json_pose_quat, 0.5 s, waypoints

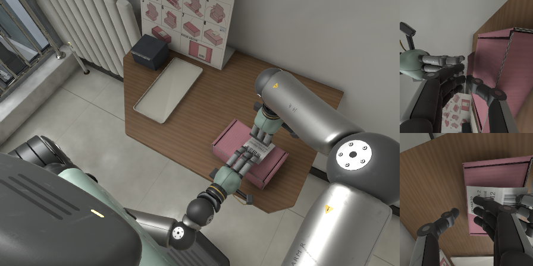R 590 38 127, 11 1 -99, -99 -4 -11, 27, tips 0 -23 145, 23 21 146, 0 21 147, -23 21 147. L 489 32 112, 99 4 -12, -12 -1 -99, 0, tips 0 6 143, 23 -13 147, 0 -7 143, -23 -13 146. Base. Camera 171 -116 913, 31 35 -88, 68 -73 -6
{"right": {"position": [0.590, 0.038, 0.127], "rotation": [0.039, -0.719, 0.693, -0.036], "gripper": 0.027, "thumb": [0.000, -0.023, 0.145], "index": [0.023, 0.021, 0.146], "middle": [0.000, 0.021, 0.147], "ring": [-0.023, 0.021, 0.147]}, "left": {"position": [0.489, 0.032, 0.112], "rotation": [0.476, -0.540, 0.519, -0.460], "gripper": 0.000, "thumb": [0.000, 0.006, 0.143], "index": [0.023, -0.013, 0.147], "middle": [0.000, -0.007, 0.143], "ring": [-0.023, -0.013, 0.146]}, "base": [0.000, 0.000, 0.000]}

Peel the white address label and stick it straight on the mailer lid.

{"right": {"position": [0.594, 0.038, 0.095], "gripper": 0.026, "middle": [0.000, 0.021, 0.146], "ring": [-0.023, 0.021, 0.146]}, "left": {"thumb": [0.000, 0.000, 0.141], "middle": [0.000, -0.002, 0.142], "ring": [-0.023, -0.014, 0.146]}}
